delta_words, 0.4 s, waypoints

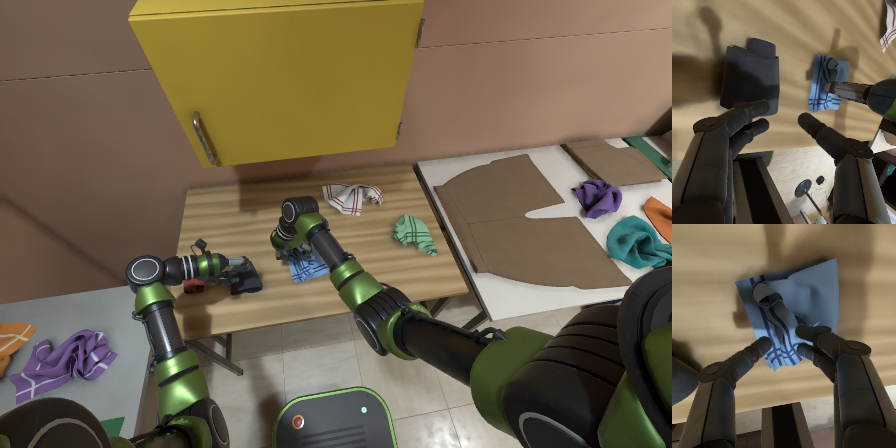R -123 820 453, 16 99 4, 96 -17 24, 26, tips 0 -22 146, 12 21 147, -12 21 147. L -275 754 368, 39 87 30, 82 -48 30, 31, tips 0 24 146, 12 -23 147, -12 -24 147. Base. Head -9 54. Camera 1654, 0 82 58, 100 0 0

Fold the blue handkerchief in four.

R right 5 up 29 near 2 tipnear 2 cw 4 tipleft 8 open 2t500499500i500501500m500501500 L right 0 open 1t500499500i500500500m500500500 B500500500 E500500
